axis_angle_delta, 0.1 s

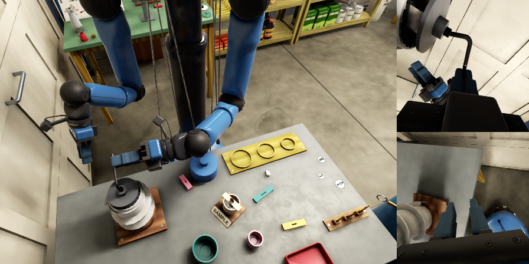R 403 -298 966, 41 -11 -90, -70 -68 -24, 27. L 480 -132 1081, 31 -95 1, 32 11 94, 6. Base. Camera 779 125 1620, -60 -6 -80, -6 100 -3

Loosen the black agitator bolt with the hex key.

right position: 0.1 0.0 -0.1; rotation: 0.00 1.00 0.00 0.1
left position: -0.3 -0.1 -0.8; rotation: 0.38 -0.93 0.00 5.5; gripper: 0.0
base: 0.0 0.0 0.0
